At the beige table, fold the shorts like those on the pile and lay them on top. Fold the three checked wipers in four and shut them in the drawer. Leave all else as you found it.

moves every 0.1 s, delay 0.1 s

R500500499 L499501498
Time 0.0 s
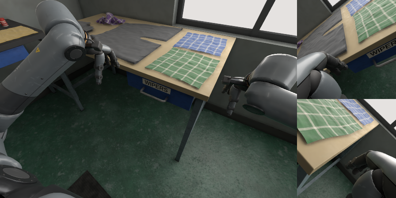C545 R574588342500600501532499595096t517487622i529606624m506607625r482607621e620552242 L458568361500600500467500405096t517513622i529394623m506393625r482393621e389572291 E519544

R500499499 L499500498
R500497499e498500506 L499497499e503494506
R500493499e498496506 L499493499e503489506
R499489499e498491506 L500489498e503485505
R499486498e497488506 L500486498e503482505
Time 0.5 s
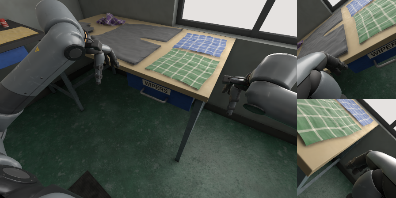C545 R574588342500600501532500595096t517487622i529606624m506607625r482607621e620553242 L458567361500600500467500405096t517513622i529394623m506393625r482393621e389573291 E519544

R500483498e498485506 L499483498e503479505
R500479499e498483506 L499480498e503477506
R500476499e497481507 L499476498e503475507
R500473499e497480507 L499473499e503473508
R500475499e497480507 L499475499e503473508
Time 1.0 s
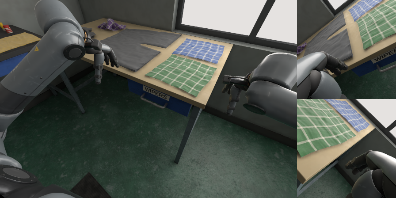C545 R574587341500600501532500595096t517487622i529606624m506607625r482607621e620553242 L458567360500600500467500405096t517513622i529394623m506393625r482393621e389573291 E519544

R500480499e497483507 L499480498e503477506
R500482498e497484507 L499482498e503478505
R499480498e497483507 L500480499e503476506
R499480499e497482507 L500480498e503476506
R500480499e497482507 L499480498e503476506
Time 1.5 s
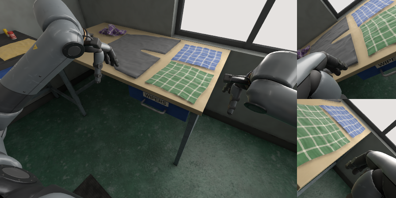C545 R574586341500600501532499595096t517487622i529606624m506607625r482607621e620553242 L458566360500600500467500405096t517513622i529394623m506393625r482393621e389573292 E519544

R500480499e497483507 L499481498e503477505
R500479498e497482507 L499479499e503475506
R500478498e497482507 L499478498e503475506
R500477499e497481507 L499478498e503474507
R499481499e497483508 L499481498e503477506
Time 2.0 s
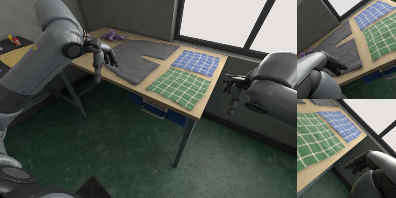C545 R574586341500600501532500595096t517487622i529606624m506607625r482607621e620553241 L458566360500600500467500405096t517513622i529394623m506393625r482393621e388573291 E519544

R500482499e497484507 L499482498e503478506
R500482498e497485507 L500482498e503478506
R500480498e497484507 L500481498e503477506
R499479498e497482508 L499479498e503475507
R499481499e497484508 L499481498e503477507
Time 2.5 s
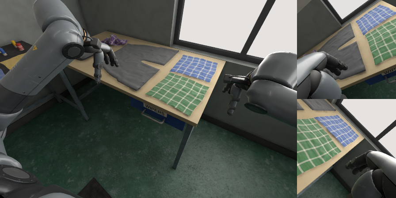C545 R574587341500600501532500595096t517487622i529606623m506607625r482607621e620553241 L458566360500600500467500405096t517513622i529394623m506393625r482393621e388573291 E519544

R500482499e497486508 L499482498e504479507
R500482499e497485508 L499482498e504478506
R500480498e497482508 L499480498e503475506
R500479498e497482508 L499479498e503475507
R500479498e497483508 L499480498e504476507
